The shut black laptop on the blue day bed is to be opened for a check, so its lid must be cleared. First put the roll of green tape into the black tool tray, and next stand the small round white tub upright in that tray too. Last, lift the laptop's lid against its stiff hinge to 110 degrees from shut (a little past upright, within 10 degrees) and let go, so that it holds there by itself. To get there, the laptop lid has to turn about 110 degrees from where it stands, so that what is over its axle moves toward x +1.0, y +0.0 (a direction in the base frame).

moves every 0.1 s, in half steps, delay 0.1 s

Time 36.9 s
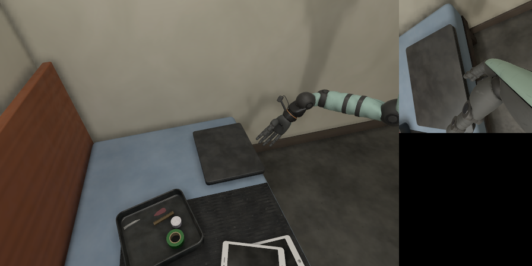C540 R556686452423532445497585553096t515488623i525601626m505606625r484607621l460602603e659636423

R492510502465494496500
R492510502465494496500
R494512501465494496500
R494510501466496495500
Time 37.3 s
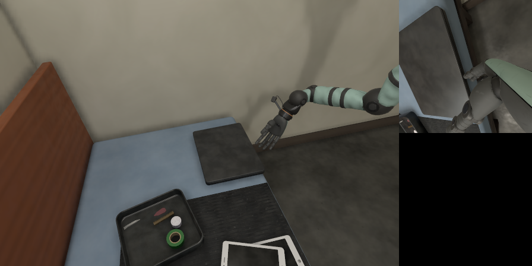C540 R555687452425520436499595531096t515488623i525601626m505606625r484607621l460602603e652633433

R497508502471496494500
R497508499476496496500
R497506499482498497500
R497504499487498498500
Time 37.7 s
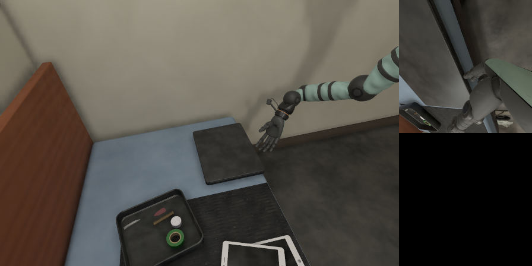C540 R554689452428507431501600508096t515488623i525601626m505606625r484607621l460602603e644626446

hold
R500502500499500498500
R502502499
hold
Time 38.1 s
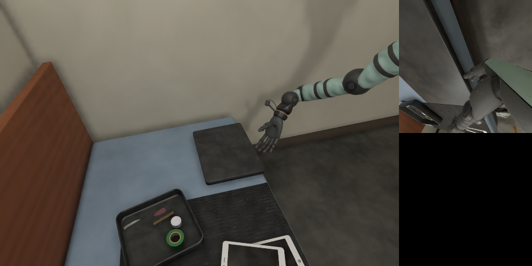C540 R554689452428503431502600502096t515488623i525601626m505606625r484607621l460602603e641622451

R498500501
R496502500
R492504498
R491504496
